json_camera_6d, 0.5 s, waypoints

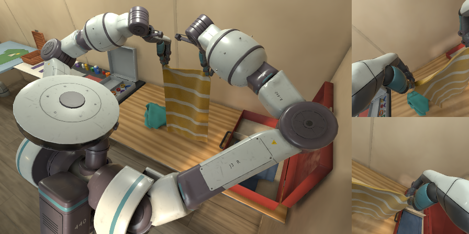R 147 -209 898, 5 73 68, 59 -57 57, 0, tips 21 56 151, 33 68 155, 5 65 153. L -60 -285 989, 5 73 68, -51 60 -62, 0, tips 23 -53 152, 30 -68 156, 5 -61 153. Base. Camera 1006, -4 -74 -67
{"right": {"position": [0.147, -0.209, 0.898], "rotation": [-0.806, -0.373, 0.460, 0.591, -0.566, 0.575], "gripper": 0.000, "thumb": [0.021, 0.056, 0.151], "index": [0.033, 0.068, 0.155], "middle": [0.005, 0.065, 0.153]}, "left": {"position": [-0.060, -0.285, 0.989], "rotation": [0.861, 0.312, -0.402, -0.506, 0.605, -0.615], "gripper": 0.000, "thumb": [0.023, -0.053, 0.152], "index": [0.030, -0.068, 0.156], "middle": [0.005, -0.061, 0.153]}, "base": [0.000, 0.000, 0.000]}

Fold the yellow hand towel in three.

{"right": {"position": [0.127, -0.169, 0.894], "rotation": [-0.764, -0.413, 0.496, 0.644, -0.532, 0.549], "gripper": 0.000, "thumb": [0.026, 0.085, 0.136], "index": [0.029, 0.046, 0.144], "middle": [0.006, 0.056, 0.148]}, "left": {"position": [-0.080, -0.246, 0.983], "rotation": [0.860, 0.314, -0.402, -0.508, 0.599, -0.619], "gripper": 0.000, "thumb": [0.026, -0.086, 0.136], "index": [0.028, -0.040, 0.143], "middle": [0.007, -0.052, 0.148]}, "base": [0.000, 0.000, 0.000]}
